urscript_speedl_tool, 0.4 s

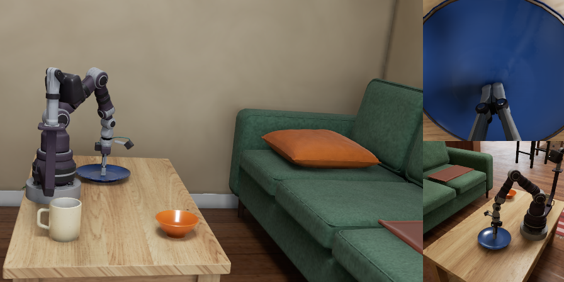R -338 568 1857, -6 99 13, 24 14 -96, 0. Camera 597, 2 22 98, 99 -10 0

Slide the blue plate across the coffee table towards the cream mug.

speedl(in_tool([0.112, 0.148, -0.023, 0.00, 0.00, 0.00]), a=5)
rq_move(254)
